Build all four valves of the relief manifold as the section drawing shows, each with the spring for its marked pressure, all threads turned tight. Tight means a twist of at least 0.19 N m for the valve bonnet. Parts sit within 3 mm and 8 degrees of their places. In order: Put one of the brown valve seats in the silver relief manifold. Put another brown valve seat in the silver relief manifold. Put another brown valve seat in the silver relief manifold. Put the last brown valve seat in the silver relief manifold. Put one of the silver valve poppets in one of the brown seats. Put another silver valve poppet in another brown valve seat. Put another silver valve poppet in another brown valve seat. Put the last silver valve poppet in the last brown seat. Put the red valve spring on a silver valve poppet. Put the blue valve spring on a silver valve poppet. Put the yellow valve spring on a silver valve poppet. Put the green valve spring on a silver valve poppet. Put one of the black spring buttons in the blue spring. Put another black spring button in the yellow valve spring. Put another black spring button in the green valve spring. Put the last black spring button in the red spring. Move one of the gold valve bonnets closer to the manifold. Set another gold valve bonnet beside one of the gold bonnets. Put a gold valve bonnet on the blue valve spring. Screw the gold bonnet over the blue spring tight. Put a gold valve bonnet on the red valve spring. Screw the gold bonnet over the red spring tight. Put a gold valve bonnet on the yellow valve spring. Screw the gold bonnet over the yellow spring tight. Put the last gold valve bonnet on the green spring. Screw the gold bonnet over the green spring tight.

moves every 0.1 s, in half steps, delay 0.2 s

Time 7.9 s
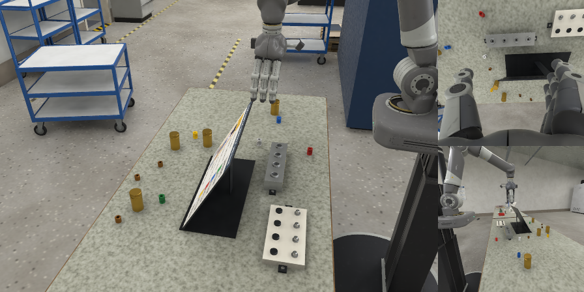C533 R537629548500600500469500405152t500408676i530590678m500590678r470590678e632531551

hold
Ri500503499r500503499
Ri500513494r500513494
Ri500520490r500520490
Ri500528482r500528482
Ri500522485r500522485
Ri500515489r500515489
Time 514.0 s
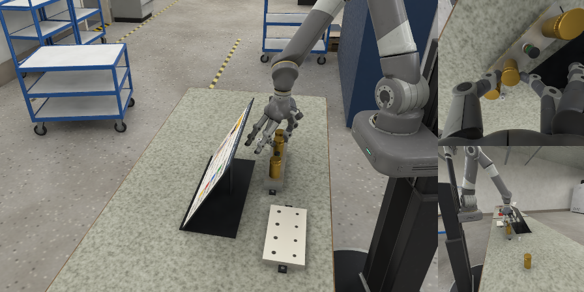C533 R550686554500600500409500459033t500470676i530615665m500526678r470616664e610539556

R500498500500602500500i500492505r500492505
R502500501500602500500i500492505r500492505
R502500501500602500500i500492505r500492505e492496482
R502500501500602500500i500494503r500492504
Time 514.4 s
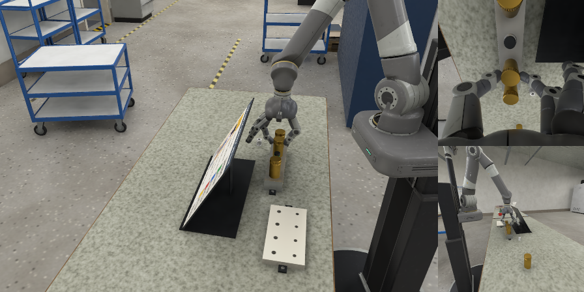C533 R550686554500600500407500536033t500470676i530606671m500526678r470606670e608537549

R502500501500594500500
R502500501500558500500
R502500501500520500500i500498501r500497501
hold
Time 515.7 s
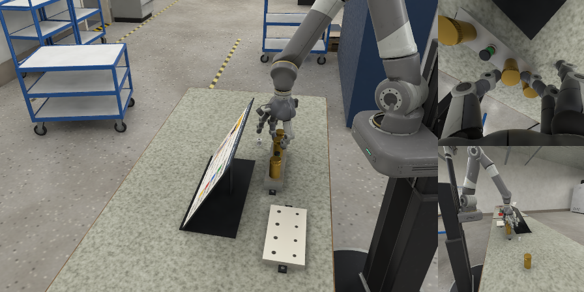C533 R550686554500600500452499588038t500467676i530597675m500529678r470596676e606536544

R501500498500400500500i500520488m500502500r500523485
R499500497500398500500i500516488r500517488e511508529
R498500499500400500500i500510492r500512491
R500500500500400500500
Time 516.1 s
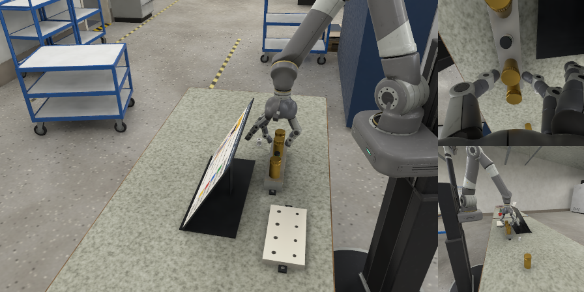C533 R550686554500600500404500529046t500464676i530614666m500534678r470612667e608537550

R501500498500400500500r500503497
R501500498500408500500i500503497e511512532
R500500500500444500500i500502498r500501499
R500500500500482500500
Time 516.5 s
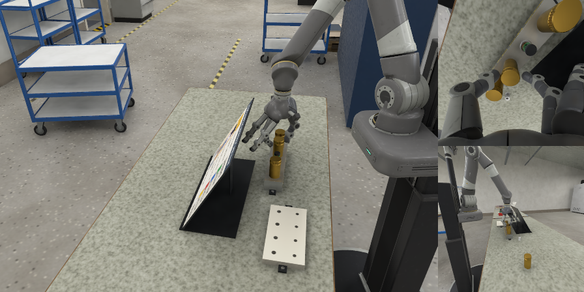C533 R550686553500600500412500453046t500464676i530623659m500534678r470623658e610539556

Ri500503497
hold
Rt500505500i500503498m500495500
Rt500506500m500494500
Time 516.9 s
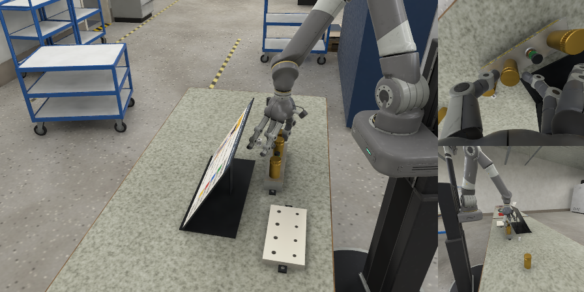C533 R550686553500600500427500432046t500464676i530622659m500534678r470624657e612539559

hold
Rt500501500m500494500
Rm500494500
Rt500502499m500498499
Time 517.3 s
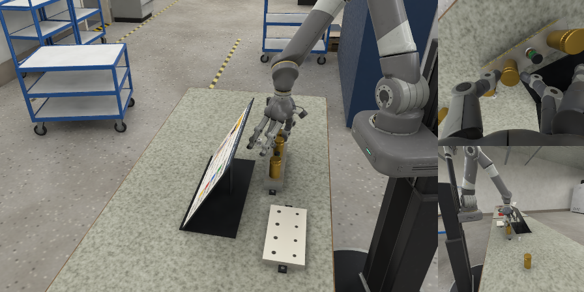C533 R550686553500600500426500432038t500468676i530624657m500529678r470624657e612539559

Rt500508498i500498502m500492497r500498502
Rt500513496i500493506m500485494r500495505
R500500500500508500500t500516495m500479492r500493506
R499500502500544500500i500492506m500480493r500492506
R499500502500582500500i500492506r500492506
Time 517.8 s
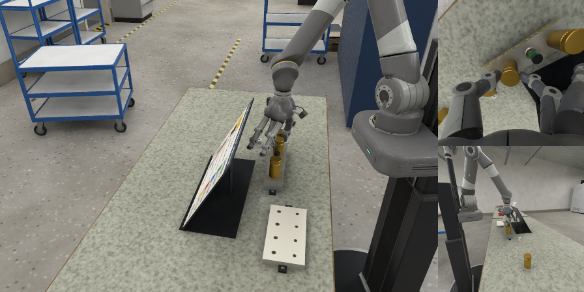C533 R550686553500600500426500433034t500469676i530621660m500526678r470622659e611539559

R499498502500598500500i500492506r500492506
R499498502500600500500i500492505r500492505
R501500503500602500500i500492505r500492505e491494476
R501498503500602500500i500492505m500480493r500492505
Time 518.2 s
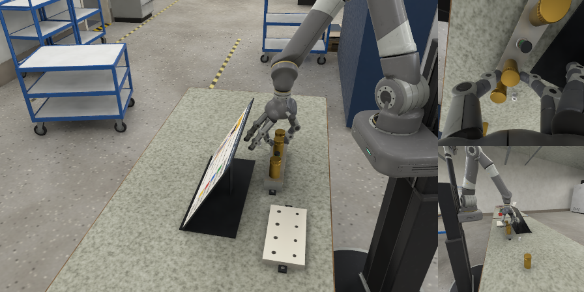C533 R550686554500600500401500488033t500470676i530612667m500526678r470612667e609538554

R502498501500602500500i500492505r500492505
R503500502500600500500i500492505r500492505
R503500502500600500500
R503498502500594500500e496496484
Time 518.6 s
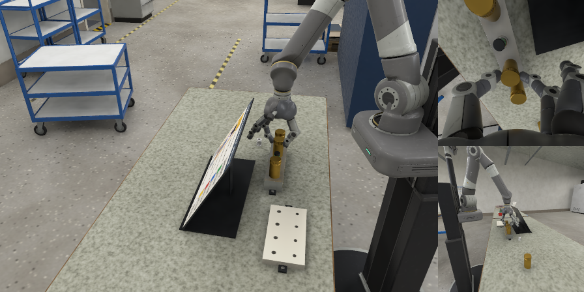C533 R550686554500600500422500563033t500470676i530603673m500526678r470603673e607536548

R503498502500558500500
hold
R503498499501502498500
hold
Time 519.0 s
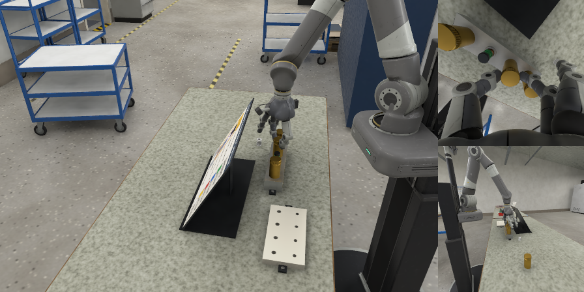C533 R550686554499600500467500594033t500469676i530598675m500526678r470599675e606536544

hold
Rt500511497m500485495r500499500
R503500499498496499500t500504499m500495499
Rt500499500m500501500r500501500
R503498499500490500500t500498500m500502500r500501500
